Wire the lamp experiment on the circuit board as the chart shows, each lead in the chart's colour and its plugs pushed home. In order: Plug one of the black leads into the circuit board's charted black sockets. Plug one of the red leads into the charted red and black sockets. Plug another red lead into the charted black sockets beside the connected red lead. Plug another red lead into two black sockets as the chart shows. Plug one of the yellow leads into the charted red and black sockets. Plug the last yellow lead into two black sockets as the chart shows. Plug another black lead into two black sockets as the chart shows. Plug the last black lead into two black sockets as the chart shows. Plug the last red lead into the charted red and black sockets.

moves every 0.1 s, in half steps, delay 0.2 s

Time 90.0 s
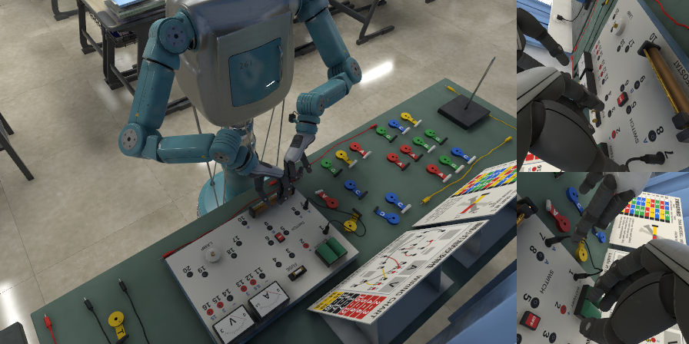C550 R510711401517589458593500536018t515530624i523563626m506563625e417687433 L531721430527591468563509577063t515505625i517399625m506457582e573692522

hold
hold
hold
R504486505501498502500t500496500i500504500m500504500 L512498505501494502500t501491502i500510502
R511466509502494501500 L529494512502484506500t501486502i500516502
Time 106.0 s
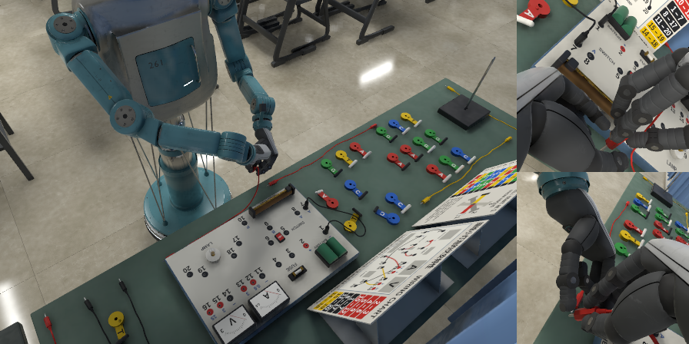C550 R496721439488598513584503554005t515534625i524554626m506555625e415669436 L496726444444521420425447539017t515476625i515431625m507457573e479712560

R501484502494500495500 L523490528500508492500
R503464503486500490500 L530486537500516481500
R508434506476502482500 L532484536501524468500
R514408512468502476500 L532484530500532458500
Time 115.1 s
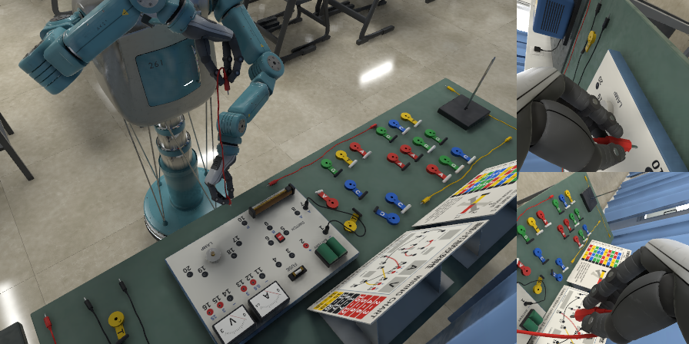C550 R480621419524589461585500553004t515534625i524553626m506554625e390615418 L475727414533589469569500573006t515467624i525449626m506444625e505681511

Lt502489497i498506498
Lt502490497
hold
hold
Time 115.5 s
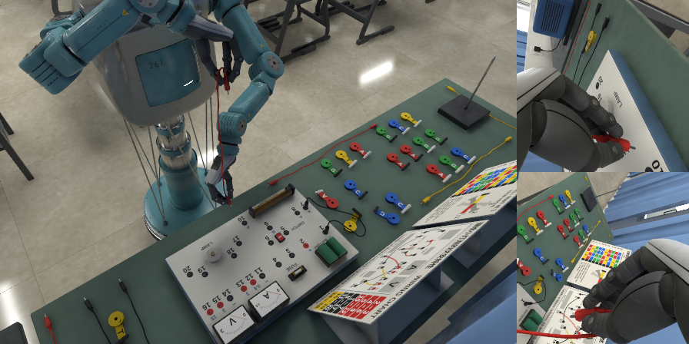C550 R480621419524589461585500553004t515534625i524553626m506554625e390615418 L475727414533589469569500573004t515465624i524448626m507444625e505681511

hold
R498516501 L507494508
R494536500500502500500 L514484519500498500500
R487570500500506500500 L526468532500496500500
R484598501500508500500 L537452545500496500500
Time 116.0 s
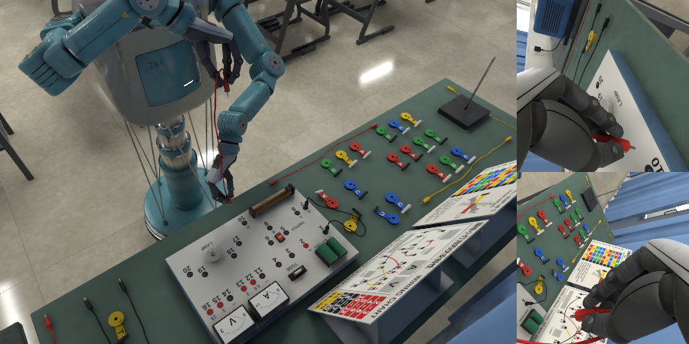C550 R480624419524589461585500552004t515534625i524553626m506554625e390616417 L476726415533589469569500573004t515466624i524449626m507444625e506681512

R480616502502508499500t501511497i498492497m500496498 L547440557500496500500
R478624505502508501500t501512496m500495498e457564482 L554434565500494500500
R478628505501508502500t501513496e456560486 L557430568500494500500e559466557
R478628503500508500500t502513496m500494498e460562491 L554430567502494501500t501490497i498507497
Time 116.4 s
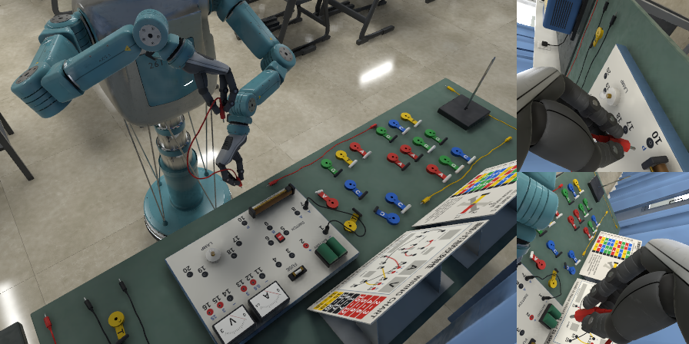C550 R476646419522589460588500547004t514534625i524553626m506555625e382627413 L485715426534589469566500575004t515466624i524449626m507444625e515679520

R476628503500508500500i498492497m500494497e461564495 L550436560502494501500
R476628503500508500500e466564500 L543446552502496499500
R480620502500506500500 L532460536
R482608501500506500500t502511497i497493498 L520476523500498500500
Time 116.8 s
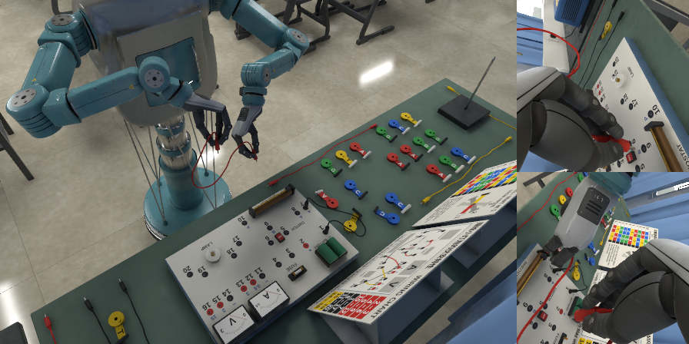C550 R471674419519589459591500542004t514535625i525552626m506554626e374641411 L496701440535589471563501578003t515465624i525450625m507444625e526673532

R485580500500506500500i497494498m500495498 L510488512
R490550501t502510497 L503496503
R496524501i498494498
Rt503511497
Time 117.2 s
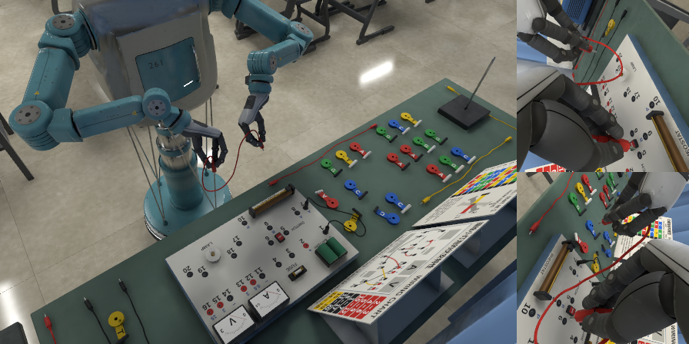C550 R467694420517589458593500538004t514534625i524552626m507554625e368653412 L500696444535589471562500578003t515465624i525450625m507444625e530669538

hold
hold
hold
B501501500
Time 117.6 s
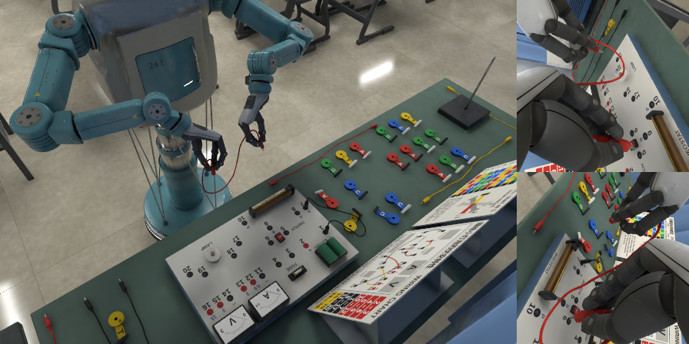C550 R467696420517589458593500538004t514533625i524551626m507554625e368655412 L500696444535589472562500578003t515465624i525450625m507444625e530669538

B509502500
R500500500 B522505499
B536508499
B547510499
B553511499
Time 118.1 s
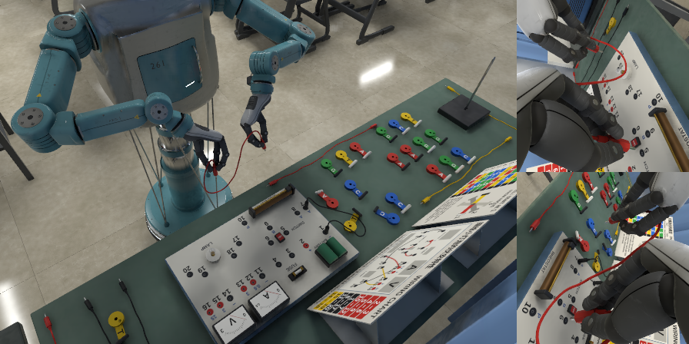C550 R470695417517589457593500538004t514533625i524551626m507554625e371654409 L502695442536589471562500578003t515465624i525450625m507444625e533669535

Rt503512497i499496499m499496498 B553512499
B549511499
B540509499
R499498502500502500500 B527506499
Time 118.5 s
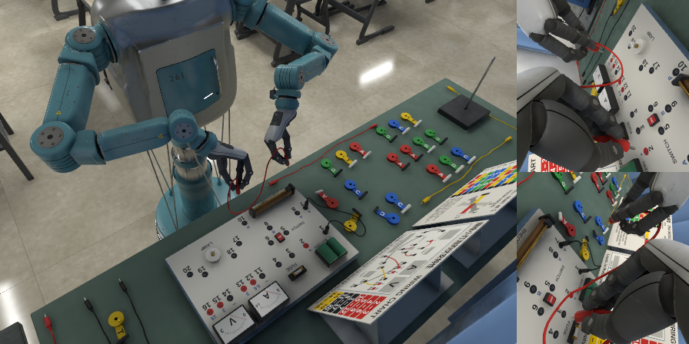C550 R487696401517589458593500537004t514533625i524551626m507554625e388654394 L520696426535589471562500578003t515465624i525450625m507444625e551669519

B511502500
R495496504
hold
hold
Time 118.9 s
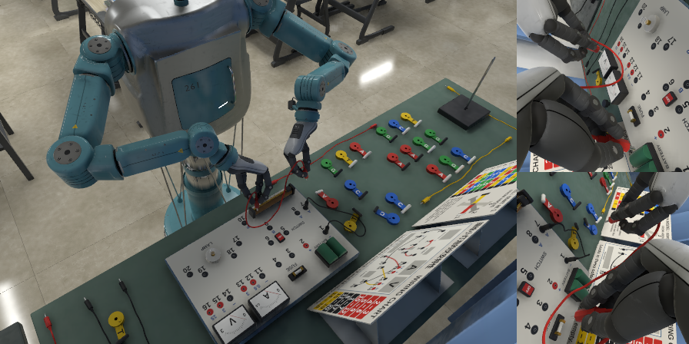C550 R498696392516589458593500536004t515534625i525552626m506554625e398654385 L531696416535589472563500578003t515465624i525450625m507444625e561669510

hold
hold
hold
hold
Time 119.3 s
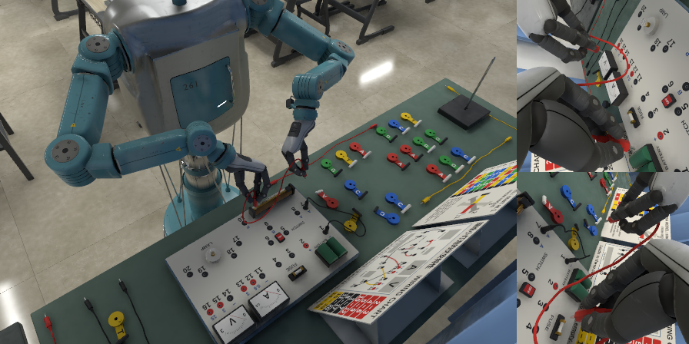C550 R497696393516589458593500536004t515534625i525552626m506554625e397654386 L529696417535589471563500578003t515465624i525450625m507444625e560669510

hold
hold
hold
hold
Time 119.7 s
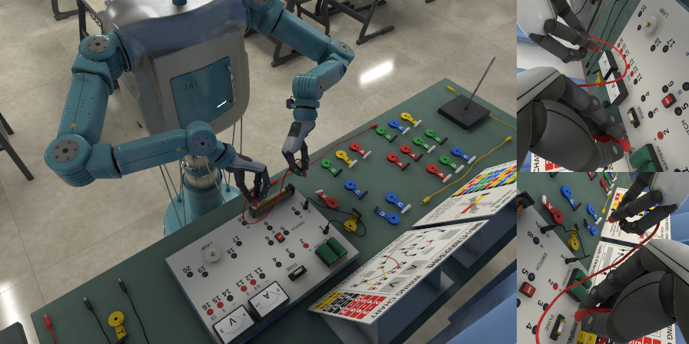C550 R497696393516589458593500536004t515534625i525552626m506554625e398654386 L529696417535589471563500578003t515465624i525450625m507444625e560669510

hold
R509508495502500501500 L512508490
R522520489504500501500 L527516479
R543538476511500503500 L549532462
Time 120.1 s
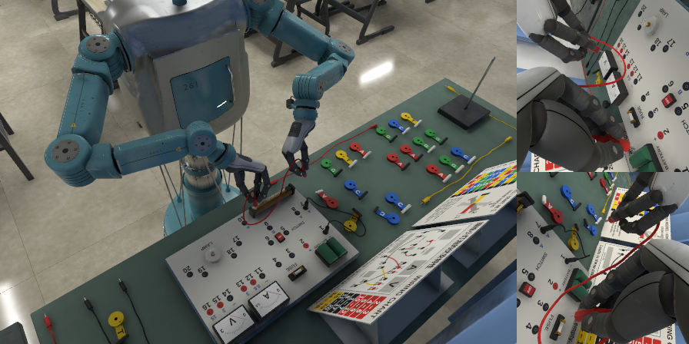C550 R497696393516589458593500536004t515534625i525552626m506554625e398654386 L529696417535589471563500578003t515465624i525450625m507444625e560669510

R561554467516500504500 L569544445
R574566461518500503500 L579550438
R579572459518500503500t503512496i498493497m500495497 L578546440
R576574460518500503500t503513496m500494497 L557534455
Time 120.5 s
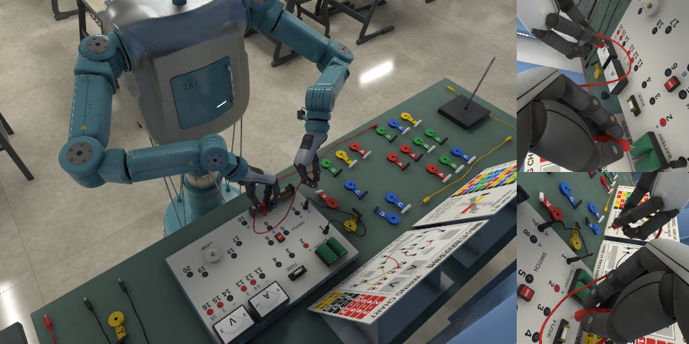C550 R505704388514592465593499536004t515534625i525552626m506554625e406657387 L539702409535589472563500578003t515465624i525450625m507444625e559670508

R567572465516500504500t503514496i497492497 L535522472
R545568476511500501500 L517510488
R526564488504500501500 L505502496
R511556495
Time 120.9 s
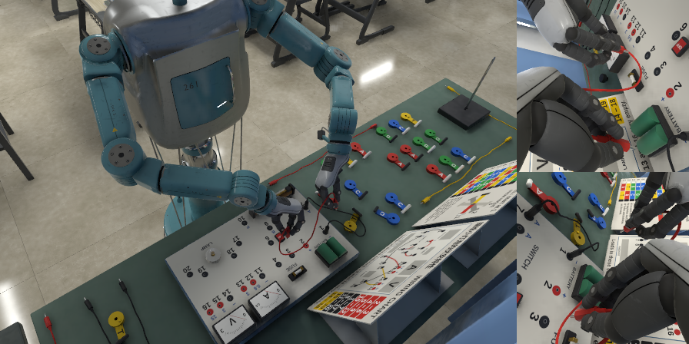C550 R521720380511597478593498536004t516535625i525552626m507554625e425664394 L552710400535589472563500578003t515465624i525450625m507444625e556670501

R504548499
R500536500t502512496i498492497
R500522500t501510497i498493498m499496498
R499510498
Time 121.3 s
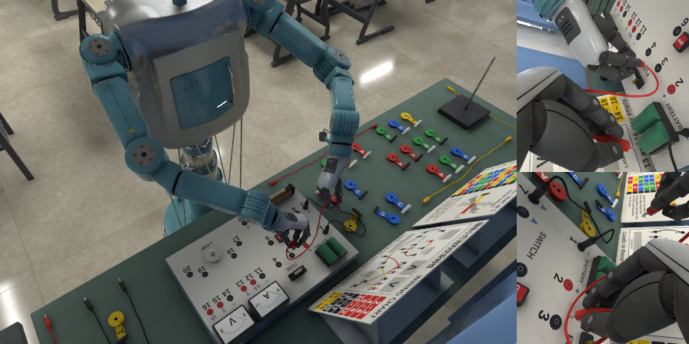C550 R524732379511597480593497536004t516535625i525553626m507554625e433669400 L553711399535589471563500578003t515465624i525450625m507444625e556670501

hold
hold
R500506500502500493500
R498512499503500489500
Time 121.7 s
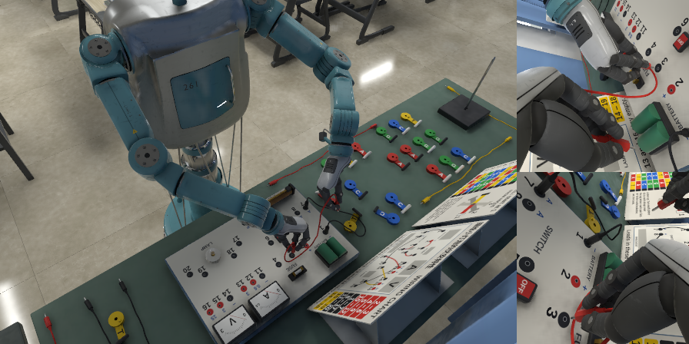C550 R524735379511597480593497536004t515535625i525552626m506554625e433671402 L553711399535589471563500578003t515465624i525450625m507444625e556670501

R496514499
R498510499
R500508500
R500506500
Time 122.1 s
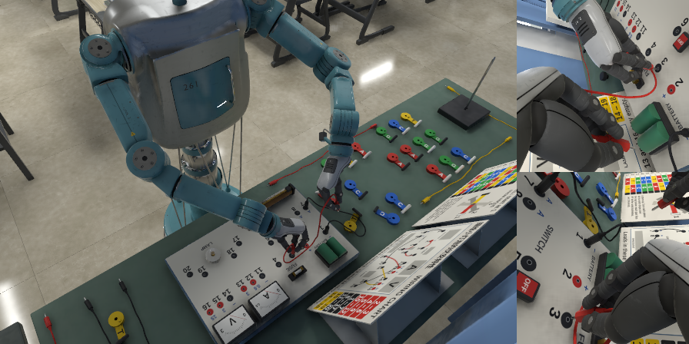C550 R524737378516597481593492536004t515535625i525552626m506554625e432673402 L553711399535589471563500578003t515465624i525450625m507444625e556670501

R500506500
R500506500
hold
hold
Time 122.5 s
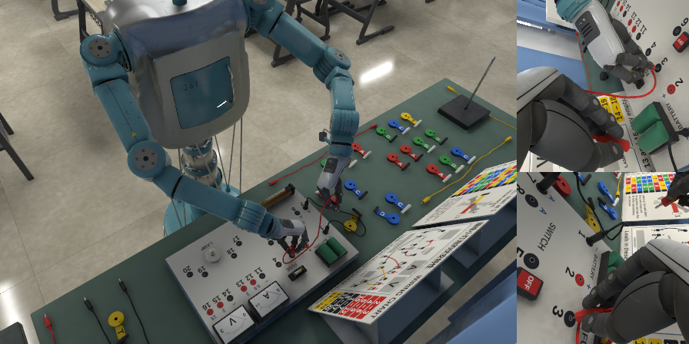C550 R524738378516597481593492536004t515535625i525552626m506554625e432674403 L553711399535589471563500578003t515465624i525450625m507444625e556670501

R500508500t502512497m500495498
R498512501t503518494i497491496m500492496
R498514501t504524491i496488495m500490495
R498514499t504525490i496487495m499489494
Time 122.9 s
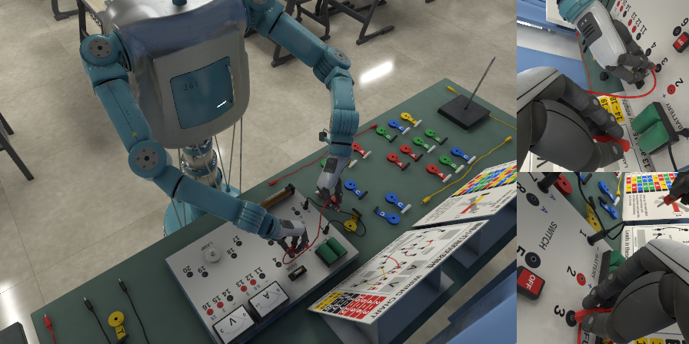C550 R524739378516597481593492536003t515535625i525552626m506554625e432674403 L553711399535589471563500578003t515465624i525450625m507444625e556670501

R498512499
R496514499
R498516499500500500500
R498518499
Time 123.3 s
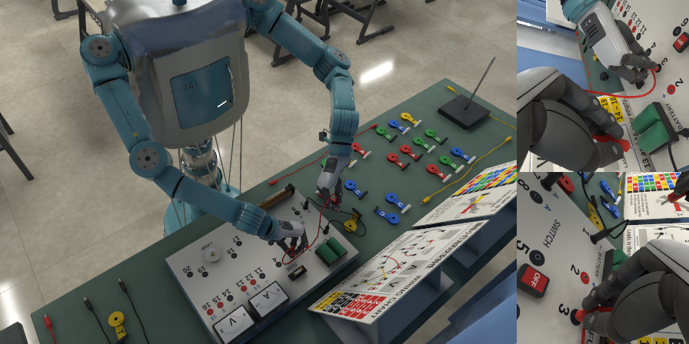C550 R524741378516597481593492536001t514537624i525550626m504554625e433675404 L553710399535589471563500578003t515465624i525450625m507444625e556670501

R496520499
R496522499
R496524499t506521492i496491496m501487494
R496520499
